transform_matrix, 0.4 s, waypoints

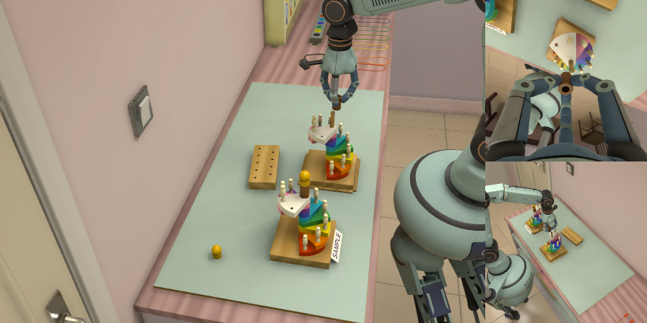R -330 -278 269, 1 0 -100, -77 64 -1, 17, tips 0 -17 145, 14 8 145, -15 8 145. Base. Camera 676 -863 978, -75 23 -62, 35 94 -7
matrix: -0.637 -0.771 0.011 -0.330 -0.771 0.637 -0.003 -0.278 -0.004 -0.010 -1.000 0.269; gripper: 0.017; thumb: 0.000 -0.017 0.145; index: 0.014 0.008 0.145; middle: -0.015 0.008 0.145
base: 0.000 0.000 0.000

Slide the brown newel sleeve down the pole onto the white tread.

matrix: -0.637 -0.771 0.002 -0.343 -0.771 0.637 -0.002 -0.279 0.000 -0.003 -1.000 0.268; gripper: 0.002; thumb: 0.000 0.003 0.135; index: -0.009 -0.006 0.130; middle: 0.009 -0.006 0.129
